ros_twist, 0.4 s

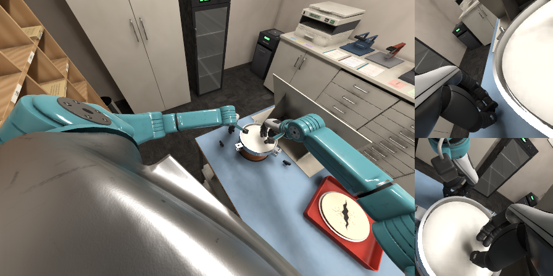R 530 93 105, -1 -1 -100, 67 74 -1, 20, tips 15 29 124, 21 64 125, 4 64 125. L 523 260 32, 0 0 -100, -94 -33 0, 13, tips 15 -32 124, 21 -59 126, 4 -61 125. Base. Camera 96 48 613, 42 38 -82, 67 -74 0

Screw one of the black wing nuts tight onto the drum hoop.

right_twist: {linear: {x: 0.000, y: 0.000, z: -0.041}, angular: {x: 0.00, y: 0.00, z: 0.00}}
right_gripper: {position: 0.020}
right_thumb: {thumb_x: 0.000, thumb_y: 0.003, thumb_z: 0.000}
right_index: {index_x: 0.000, index_y: 0.000, index_z: 0.000}
right_middle: {middle_x: 0.000, middle_y: 0.000, middle_z: 0.000}
left_twist: {linear: {x: 0.000, y: 0.000, z: 0.000}, angular: {x: 0.00, y: 0.00, z: 0.00}}
left_gripper: {position: 0.002}
left_thumb: {thumb_x: 0.000, thumb_y: -0.011, thumb_z: 0.000}
left_index: {index_x: 0.000, index_y: 0.015, index_z: -0.001}
left_middle: {middle_x: 0.000, middle_y: 0.018, middle_z: 0.000}
cmd_vel: {linear: {x: 0.000, y: 0.000}, angular: {z: 0.000}}
